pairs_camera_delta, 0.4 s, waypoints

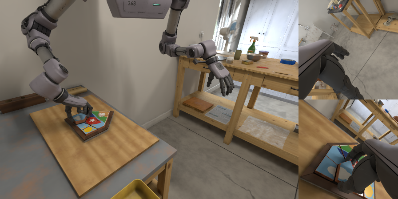R -333 83 754, -3 89 46, 73 -29 61, 54, tips 15 12 124, 24 81 126, 5 82 125, -12 43 56, -28 40 51. L 358 -55 836, 14 83 54, -44 -43 79, 96, tips 15 12 123, 26 -105 124, 5 -106 125, -16 -106 122, -40 -102 103. Base. Camera 485, 3 -89 -46

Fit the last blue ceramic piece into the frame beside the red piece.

R: position x=-2 y=+7 z=+3 rotation rx=+2.5 ry=+1.5 rz=-2.7 grip=-14 thumb thumb_x=+1 thumb_y=+12 thumb_z=-1 index index_x=+0 index_y=-6 index_z=-1 middle middle_x=+0 middle_y=-6 middle_z=-1 ring ring_x=+0 ring_y=+0 ring_z=+0 little little_x=+0 little_y=+0 little_z=+0 | L: position x=+0 y=+0 z=+0 rotation rx=+0.0 ry=+0.0 rz=+0.2 | base forward=+0 left=-1 turn_left=+0.1
